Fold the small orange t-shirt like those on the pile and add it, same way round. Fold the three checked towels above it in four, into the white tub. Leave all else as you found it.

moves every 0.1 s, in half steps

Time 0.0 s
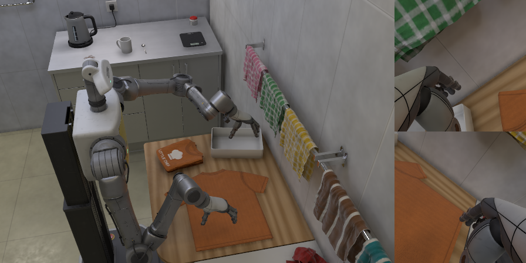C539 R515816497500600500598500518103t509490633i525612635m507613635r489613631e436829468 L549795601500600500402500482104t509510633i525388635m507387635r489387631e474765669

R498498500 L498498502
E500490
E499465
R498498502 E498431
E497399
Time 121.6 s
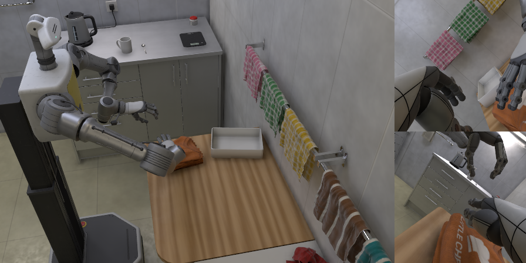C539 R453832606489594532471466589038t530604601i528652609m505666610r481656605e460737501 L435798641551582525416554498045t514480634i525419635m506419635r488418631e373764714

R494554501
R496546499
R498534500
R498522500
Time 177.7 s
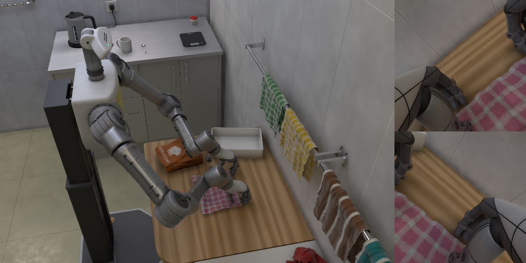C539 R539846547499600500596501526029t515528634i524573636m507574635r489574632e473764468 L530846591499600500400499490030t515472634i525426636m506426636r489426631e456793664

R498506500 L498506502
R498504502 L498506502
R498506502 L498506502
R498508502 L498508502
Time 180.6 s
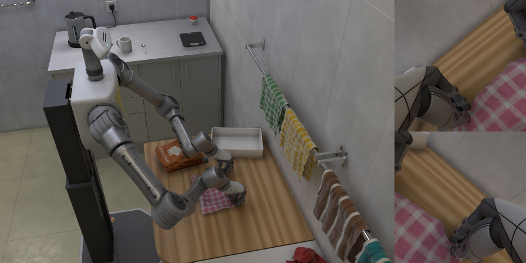C539 R536846546500600500596500527000t517540635i526555636m507557636r489551632e471765467 L527847591499600500400499490000t517459635i526442637m506444636r489448632e454795664

Rt503526491i496488495m499493496 L498508502t500497499i498505498m500501499
Rt505537483i495481491m499491494 Lt502484495i497512496m500504497
R496508499t505539481i494479490m499488494 Lt503471488i495518492m500507495
Rt505538481 Lt504465483i494523489m500510494
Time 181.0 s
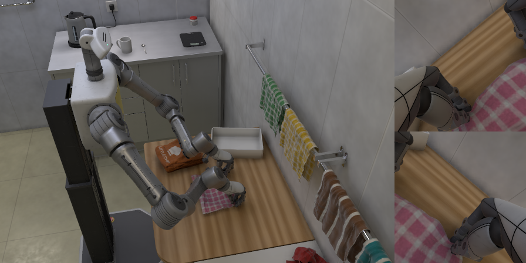C539 R536846546500600500596500527000t517543635i525556636m507558636r489551632e471765467 L527847591499600500400499490000t517457634i529448635m507444635r489448631e454795664

Rt505538482 Lt504465483i493520491
Rt505538481 Lt504467484i492516493
Rt505538481 Lt504467484i493519491
Rt505538481 Lt504467484
Rt505538481 Lt504467484
R496504499t505538481 L498502502t504467484m497512495
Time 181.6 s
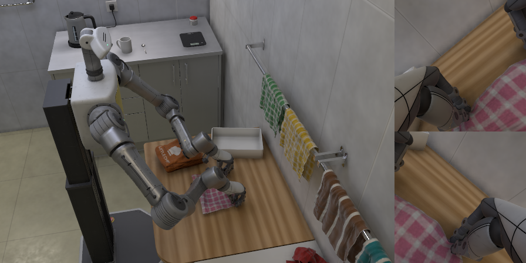C539 R536846546500600500596500526000t517543635i526555636m507558636r489551632e471765467 L527847591499600500400499490000t518456634i526446636m508444635r489448631e454795664

R496498499t505538481 L496498501t504467484
R494490501t505537481 L496488501t504467483
R492482501t505537482 L493480503t504467483i493520490m500511494
R490474500t505537482 L489470502502500498500t504467483
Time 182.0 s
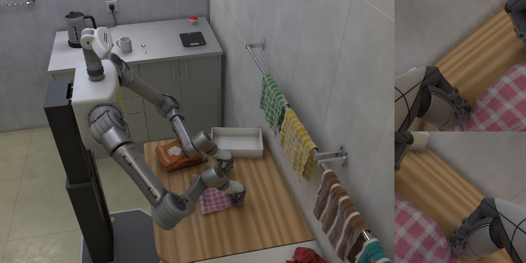C539 R536845546499600500596501526000t517544635i526555636m507558636r489551632e471764466 L527845591499600500400499490000t518455634i527446636m505446636r489448631e454795665

R488468500t505537482 L488466500t504467483
R488466500t505536482 L488466500t504468484
R488468498t505536482 L488468500t504468484
R486468499t505536482 L486470497t504468484
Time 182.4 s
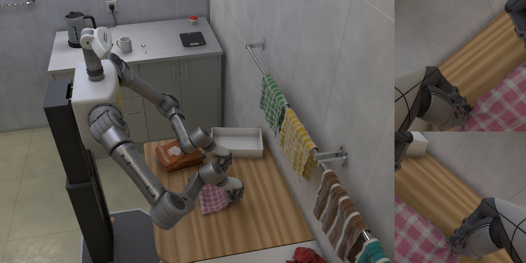C539 R534839546499600500596501526000t517544635i526555636m507558636r489551632e471760463 L525839591500600501400500490000t518454634i527445636m506445636r489448631e455794665

R484470499t505536482 L486470497t504468484
R484470499t505536482 L484470497t504468484e507492505
R482472499t505536482 L482470499t504468484
R480472498t505536482 L480472498t504468484
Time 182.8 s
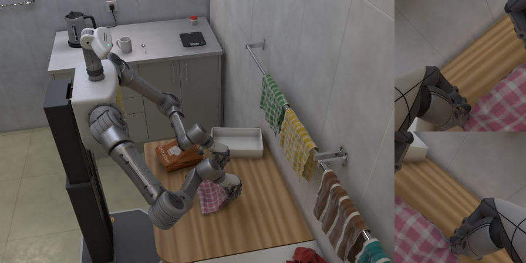C539 R530832545500600500596501526000t517544635i526555636m507558636r489551632e470757461 L522832590500600501400500490000t518454634i527445636m506445636r489448631e456793666

R478472496t505536482 L478472498t504468484
R476472498t505536482e498478489 L476472498t504468484
R474474497t505536482 L474474497t504468484
R476476498t505536482 L474476497t504468484
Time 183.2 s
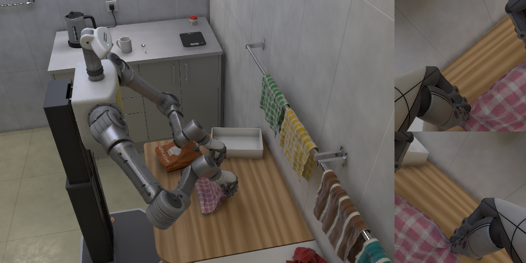C539 R527828544500600500596500526000t517544635i526555636m507558636r489551632e468752458 L518827590500600501400500490000t518454634i527445636m506445636r489448631e455793666

R478478498t505536482 L476480498t504468484
R482482499t505536482 L482484499t504468484
R486488499t505536482 L486488497t504468484
R490494500t505536482 Lt504468484
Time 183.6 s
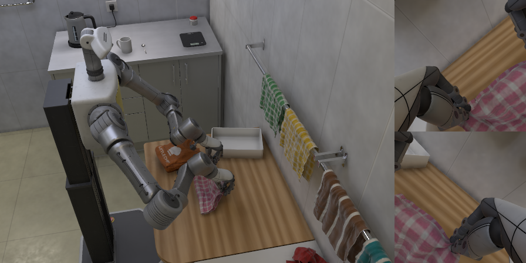C539 R522823544499600500596501526000t517544635i526555636m507558636r489551632e467750456 L513823589500600501400500490000t518454634i527445636m506445636r489448631e455794666

Rt505536482 Lt504468484
R498498502t505536482 Lt504468484
Rt505536482 L498498502t504468484
Rt505536482 Lt504468484
R496496501t505536482 L494496501t504468484
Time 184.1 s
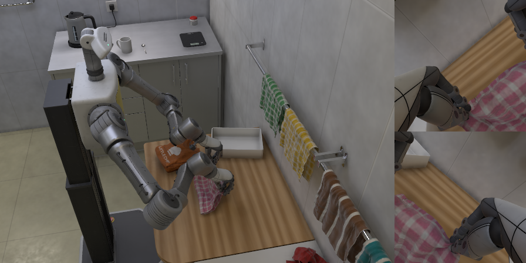C539 R522823543499600500596501526000t517544635i526555636m507558636r489551632e467750456 L513823589499600501400500490000t518454634i527445636m506445636r489448631e455794666

R492492501500500498500t505536482 L492492501t504468484
R486486499t505536482 L486488499498500498500t504468484
R480482498500500498500t505536482 L482484499t504468484
R476480498t505536482 L476480498500500498500t504468484
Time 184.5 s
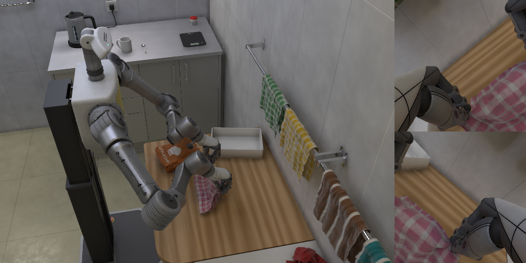C539 R519821543501600500596499527000t517544635i526555636m507558636r489551632e465749455 L511821588501600500400501490000t518454634i527445636m506445636r489448631e454794666

R472478499500500498500t505536482 L472478497500500498500t504468484e504498499
R472478499t505536482 L470478497500502498500t504468484
R470480497500500498500t505536482 L470480497500500498500t504468484
R468482496500500498500t505536482 L468482496500500498500t504468484
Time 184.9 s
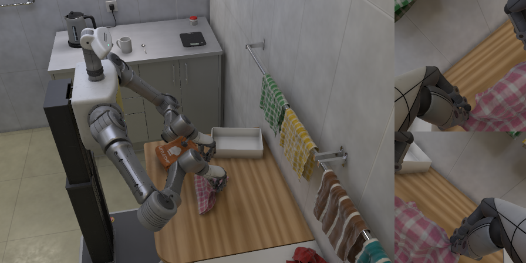C539 R514817542502600500596498527000t517545635i526555636m507558636r489551632e463747452 L505817587502600500400502490000t518454634i527445636m506445636r489448631e454795665

R468484496501500496500t505536482 L466486496500500498500t504468484
R468486496t505536482 L466488496500500498500t504468484
R466488496t505536482e488490490 L466490496500500498500t504468484
R466492496500500498500t505536482e489490492 L466490496500500498500t504468484
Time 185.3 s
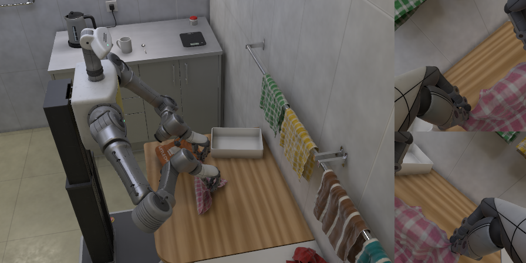C539 R508814541504600501596496527000t517545635i526555636m507558636r489551632e459746450 L499815586504600500401504491000t518454634i527445636m506445636r489448631e453796664

R466492496t505536482e493482493 L464492495500500498500t504468484
R469496504500498500500t505536482e526450505 L470494495t504468484
R476496510500498500500t505536482e560412519 L478494496t504468484
R484496499t505536482e570388531 L484498499t504468484
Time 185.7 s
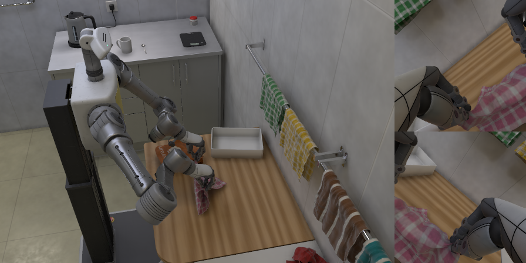C539 R502814541505600501596495527000t517545635i526555636m507558636r489551632e464736451 L493813585505600501401505491000t518454634i527445636m506445636r489448631e451798663

R487496492500502500500t505536482e556400529 L486498501t504468484
R487494492t505536482e540422526 L486498499t504468484
R481496494t505536482e541436534 L480498496500500498500t504468484
R474500495t505536482e547438543 L474500497t504468484
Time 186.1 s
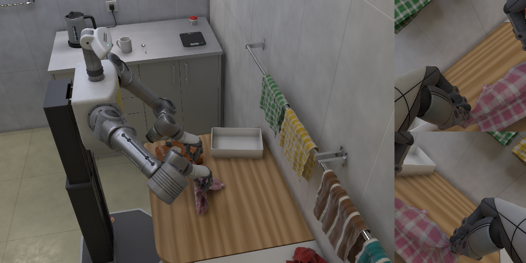C539 R499813540506600502596494526000t517545635i526555636m507558636r489551632e473719456 L490813584505600501401506491000t518454634i527445636m506445636r489448631e450799662

R472506497t505536482e549448546 L470504497t504468484
R474510497t505536482e532476534 L472512499t504468484
R478512496t505536482e516496515 L478512498t504468484
R482510497t505536482 L482510499t504468484
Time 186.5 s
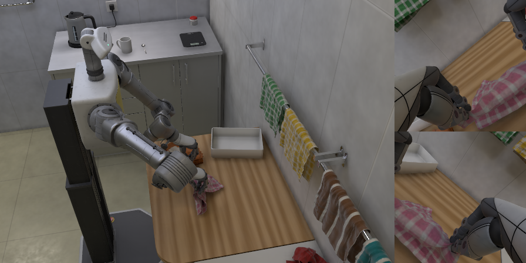C539 R494816539505600501596494526000t517545635i526555636m507558636r489551632e480713463 L485815583506600501401506491000t518454634i527445636m506445636r489448631e448801661

R486506499t505536482 L488506498t504468484
Rt505536482 Lt504468484
Rt505536482 Lt504468484
Rt505536482 Lt504468484
